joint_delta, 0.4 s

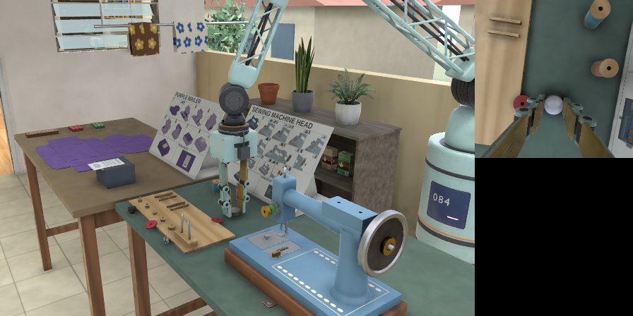R joints 32 48 110 0 22 -122, 653 -386 32, 0 0 -100, -100 0 0, 39. Torso joints 164. Base. Camera 1348 634 610, -54 -78 -32, -82 57 -1

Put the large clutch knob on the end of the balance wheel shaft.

R467424547367512580486 B500500500
